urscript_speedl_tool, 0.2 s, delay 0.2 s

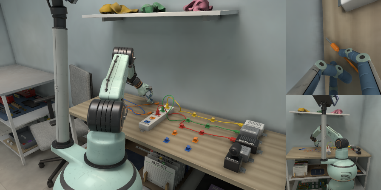R 55 583 1350, 61 77 16, -75 63 -19, 33, tips 0 29 102, 19 11 147, -20 11 147. Base. Camera 622, -1 37 93, 100 3 0

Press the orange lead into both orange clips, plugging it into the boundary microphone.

speedl(in_tool([0.000, 0.000, 0.000, 0.00, 0.00, 0.00]), a=5)
rq_move(195)
set_thumb([0.000, 0.000, 0.000])
set_index([0.000, 0.000, 0.000])
set_middle([0.000, 0.000, 0.000])
set_base([0.000, 0.000, 0.00])
